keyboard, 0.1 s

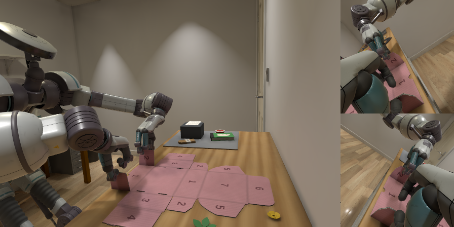R -180 292 656, 8 97 21, 32 -22 92, 12, tips 24 38 126, 25 87 135, 8 54 93. L -119 296 837, -7 97 -21, 31 22 92, 16, tips 24 -35 131, 25 -87 135, 9 -54 93. Base. Camera 351, -1 16 99, 100 6 0

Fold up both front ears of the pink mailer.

R> z4 thumb 0 -2 1 L> thumb 1 1 1
